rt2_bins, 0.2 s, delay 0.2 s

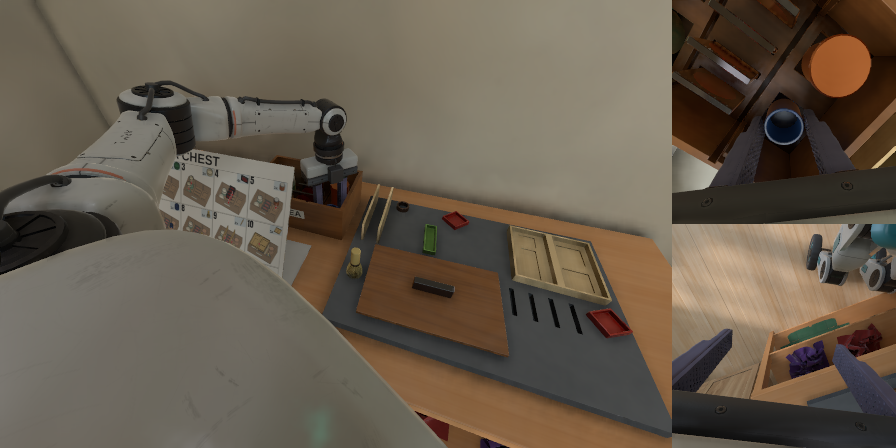R 250 -351 302, 0 0 -100, 0 100 0, 128. L 476 490 47, 0 -1 -100, 96 -27 0, 51. Base. Head 49 44. Camera 124 62 533, 47 54 -69, 75 -66 0

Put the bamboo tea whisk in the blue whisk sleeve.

0 128 128 128 128 128 128 0 128 128 148 128 128 128 136 128 128 128 128 128
